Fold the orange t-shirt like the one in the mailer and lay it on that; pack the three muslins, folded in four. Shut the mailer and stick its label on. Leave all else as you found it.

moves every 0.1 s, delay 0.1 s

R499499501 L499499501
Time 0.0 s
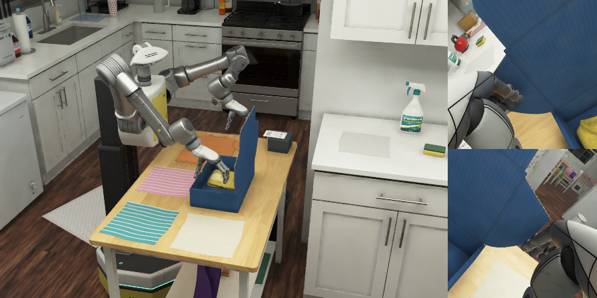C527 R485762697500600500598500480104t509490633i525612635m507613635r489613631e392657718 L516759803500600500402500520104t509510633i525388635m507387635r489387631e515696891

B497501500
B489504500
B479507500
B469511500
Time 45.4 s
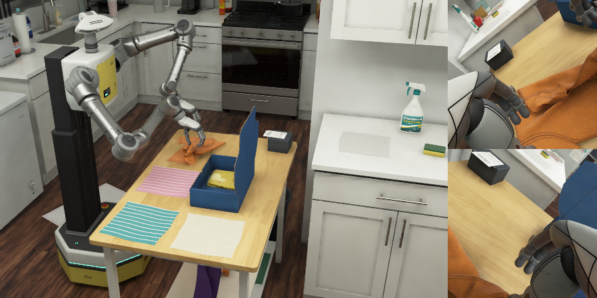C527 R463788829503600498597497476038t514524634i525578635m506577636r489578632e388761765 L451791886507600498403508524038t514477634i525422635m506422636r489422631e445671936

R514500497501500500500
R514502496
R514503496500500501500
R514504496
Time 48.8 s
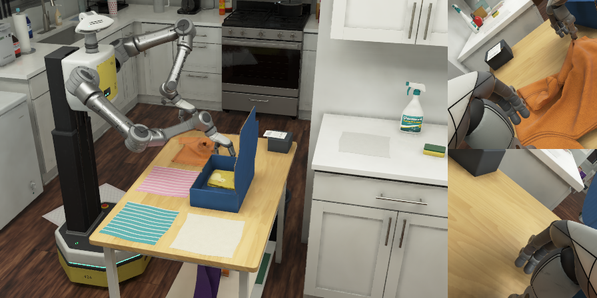C527 R500806820500600500597500476038t514524634i525578635m506577636r489578632e400756778 L451791887507600498403508524038t514477634i525422635m506422636r489422631e445671936

R505501499
R502501499
R500499500
hold
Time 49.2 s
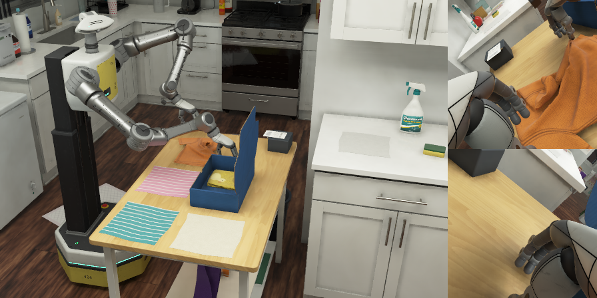C527 R502807820500600500597500476038t514524634i525578635m506577636r489578632e401756779 L451791887507600498403508524038t514477634i525422635m506422636r489422631e445671936

hold
hold
L503500498500503501500e500501505
L509501496500506501500e500502511
L515502493501509501500e500504514
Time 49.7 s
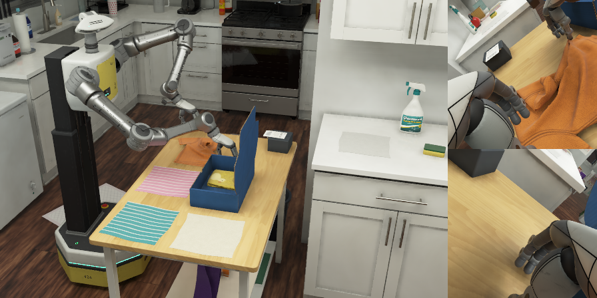C527 R502807820500600500597500476038t514524634i525578635m506577636r489578632e401756779 L454791885506600498405506530038t514477634i525422635m506422636r489422631e445671938

L519502492501511501500e500505517
L522502490500513502500e500506517
R499499500 L525502489500513502500e500506514
L525503489501514502500e501506509
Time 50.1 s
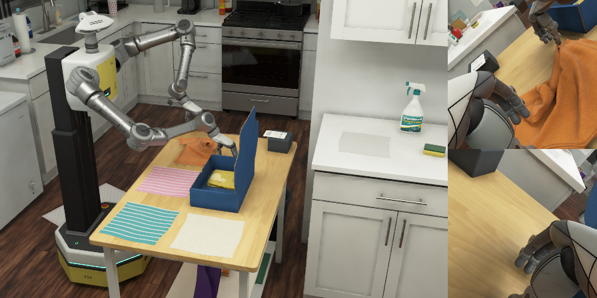C527 R502807820500600499597500476038t514524634i525578635m506577636r489578632e401756778 L462793881503600499411504545038t514477634i525422635m506422636r489422631e445673944

L525502489500514502500e501506505
L523501489500513501500e502506500
L521502491500512501500e502504495
L517501492500510501500e502503492
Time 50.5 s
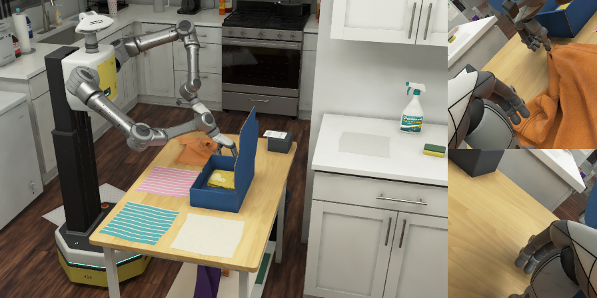C527 R502807820500600499597500476038t514524634i525578635m506577636r489578632e401756779 L472794877501600500421500561038t514477634i525422635m506422636r489422631e445674944

L513500494500507501500e501501492
L506499497499504500500e501501494
L501499499e501502496
Le501502498
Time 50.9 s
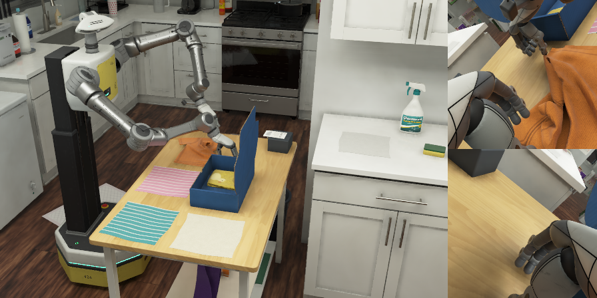C527 R502807820500600500597500476038t514524634i525578635m506577636r489578632e401756779 L476795875500600500426500567038t514477634i525422635m506422636r489422631e445674942

hold
hold
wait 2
L498501500500498500500t500502500i500497500m500497500r500497500
L497503499500495500500
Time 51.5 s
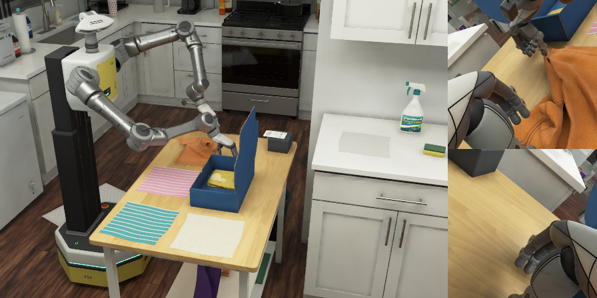C527 R502807820500600499597500476038t514524634i525578635m506577636r489578632e401756779 L476795875500600499425500566039t514477634i525422635m506422636r489422631e446674943

L497505498500492500500t500502500i500498500
L497507497500490500500r500499500
L497509497500488500500
L497511497500488500500
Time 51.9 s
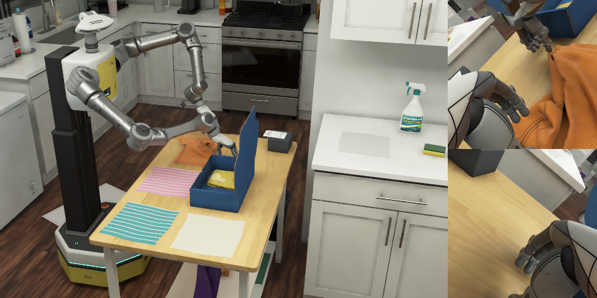C527 R502807820500600499597500476038t514524634i525578635m506577636r489578632e401756779 L475797874500600499417500556043t514479634i525419635m506419636r489419632e447680943

L497511497500490499500
L498513498500493499500
L498513498
L498513499500499500500
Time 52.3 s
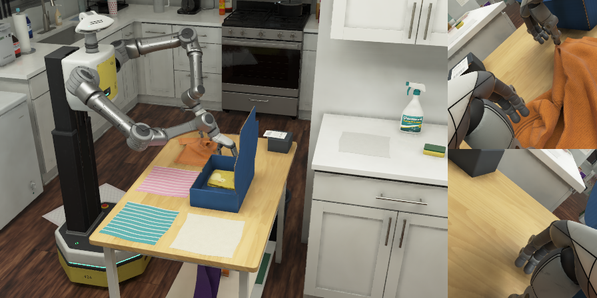C527 R502807820500600499597500476038t514524634i525578635m506577636r489578632e401756779 L475803873500600499411500545043t514479634i525419635m506419636r489419632e448687941

L499510500
L499508500
L499504500
hold
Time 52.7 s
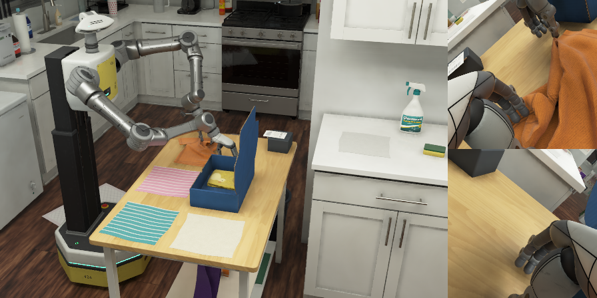C527 R502807820500600499597500476038t514524634i525578635m506577636r489578632e401756779 L475807873500600499411500545043t514479634i525419635m506419636r489419632e449690941

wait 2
Lt500499500i500501500m500502499r500502500
Lt501496500i500504500m500506499r500505500
Li500504500m500505500r500505500
L498499501t501496500i500504500m500504500r500505500
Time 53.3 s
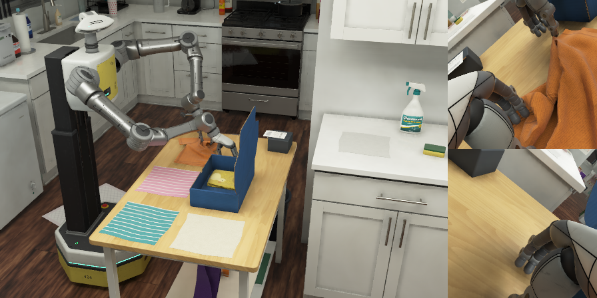C527 R502807820500600499597500476038t514524634i525578635m506577636r489578632e401756779 L475807873500600499411500545036t514476634i525423635m506424635r489423632e449690941

Lt500497500i500504500m500504500r500505500
Lt500497500i500504500m500505500r500506500
Lt500497500i500504500r500506500
Lt500497500i500504500m500504500r500506500
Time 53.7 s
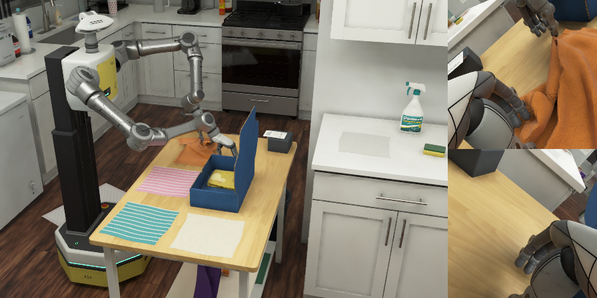C527 R502807820500600499597500476038t514524634i525578635m506577636r489578632e401756779 L475807873500600499411500545028t515472634i525427635m506429635r489430632e449690941

Lt500497500i500504500m500504500r500506500
L498499500t501497500i500504500m500504500r500506500
L498499501t501496500i500504500m500505500r500506500
L498499501i500505500m500505500r500506500
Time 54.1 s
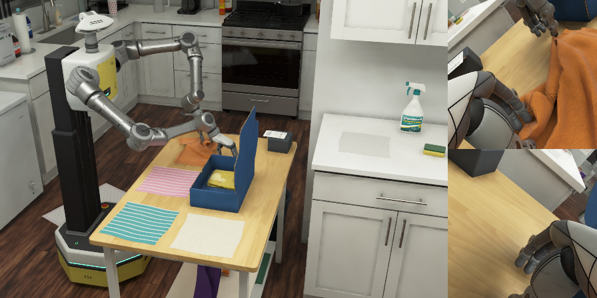C527 R502807820500600500597500476038t514524634i525578635m506577636r489578632e401756779 L474807873500600499411500545017t516468634i525433635m506435635r489439632e449690941

Lt501496500i500505500m500505500r500506500
Lt501496500i500505500m500505500r500506500
Li500505500m500505500r500506500
Lt501496500i500505500m500505500r500505499
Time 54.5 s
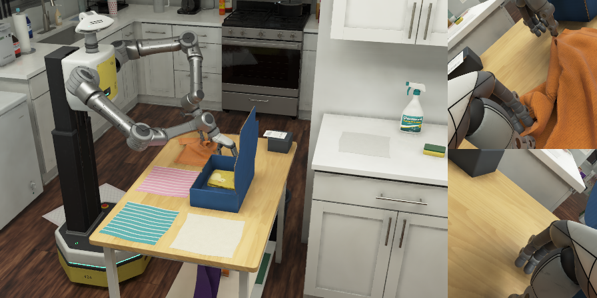C527 R502807820500600499597500476038t514524634i525578635m506577636r489578632e401756779 L474807874500600499411500545007t516464634i525440636m506442635r489447632e449690941

Lt501496500i500505500m500505500
Lt501496501i500506500m500505500
Lt501496501i500506500m500505500
Lt501494500i499506499
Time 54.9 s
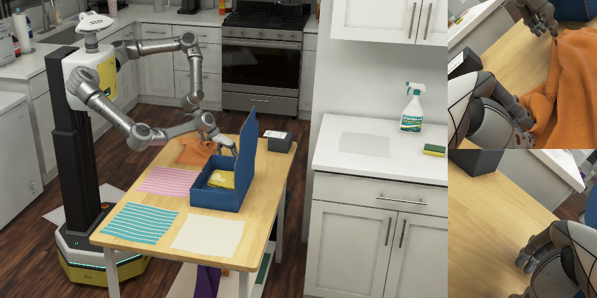C527 R502807820500600499597500476038t514524634i525578635m506577636r489578632e401756779 L474807874500600499411500545000t516461635i526445636m507446636r489449631e449690941

Lt501492499
Lt501494498
Lt501490497i499505498m500505498
Lt502486496i498508497m500506497
Lt502486496
Lt502486496
Lt502486496
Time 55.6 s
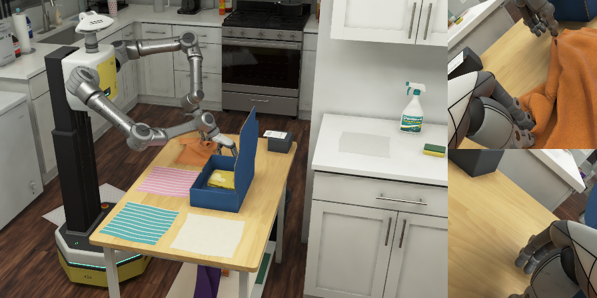C527 R502807820500600499597500476038t514524634i525578635m506577636r489578632e401756779 L474807874500600499411500545000t517460636i526446636m508446637r489449631e449690941

Lt502486496
Lt502486496
Lt502487496
L500496500t502487496
L501492500500499500500t502487496
L503487500t502487496
L505484500500498500500t502486496
L507483500500498500500t502486496
